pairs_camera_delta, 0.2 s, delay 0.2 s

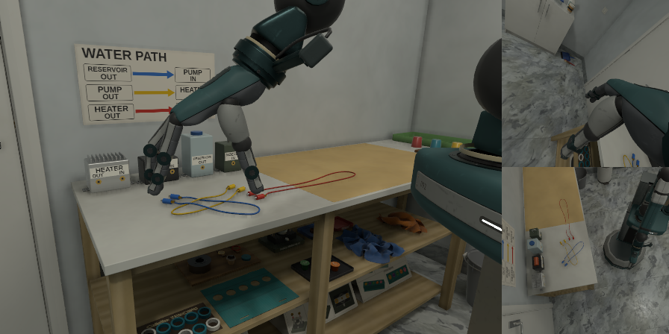R -53 20 380, -2 97 25, -100 0 -4, 96, tips 15 -12 123, 21 106 124, 4 106 125. Base. Camera 338, 2 -97 -25

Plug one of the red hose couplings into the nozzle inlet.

position x=+0 y=+0 z=+0 rotation rx=-0.1 ry=-0.1 rz=+0.0 | base forward=+0 left=+0 turn_left=-12.0
